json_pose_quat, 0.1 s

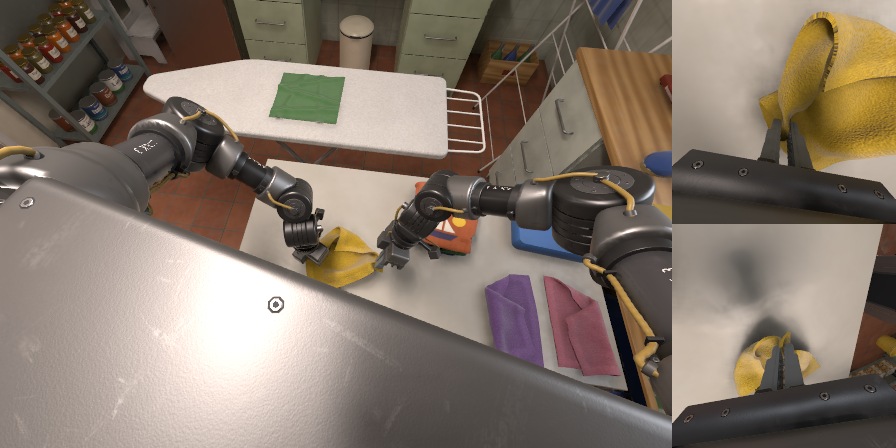R 385 1 863, -29 22 -93, -95 -21 25, 4. L 352 192 806, 7 -2 -100, -26 -97 1, 11. Base. Camera 108 22 1619, 41 16 -90, 36 -93 0
{"right": {"position": [0.385, 0.001, 0.863], "rotation": [0.009, 0.754, -0.630, -0.186], "gripper": 0.004}, "left": {"position": [0.352, 0.192, 0.806], "rotation": [0.007, 0.991, -0.130, 0.035], "gripper": 0.011}, "base": [0.000, 0.000, 0.000]}

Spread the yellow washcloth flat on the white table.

{"right": {"position": [0.385, 0.001, 0.862], "rotation": [0.004, 0.755, -0.629, -0.183], "gripper": 0.001}, "left": {"position": [0.354, 0.193, 0.810], "rotation": [0.007, 0.990, -0.137, 0.034], "gripper": 0.006}}
